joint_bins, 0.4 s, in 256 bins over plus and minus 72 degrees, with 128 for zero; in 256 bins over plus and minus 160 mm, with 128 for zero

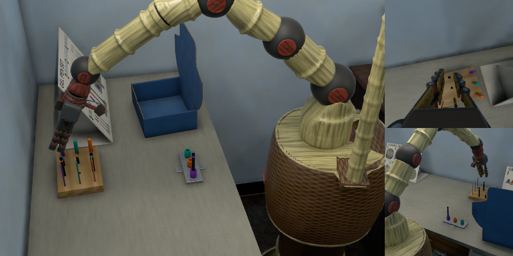R joints -6 46 0 81 0 29 0, 853 85 168, 41 4 -91, 10 -99 0, 25. Torso joints 246. Base. Camera 367 1310 1193, 5 -79 -61, -100 -6 0

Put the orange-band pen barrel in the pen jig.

128 132 131 127 128 122 128 49 128 128 128 128
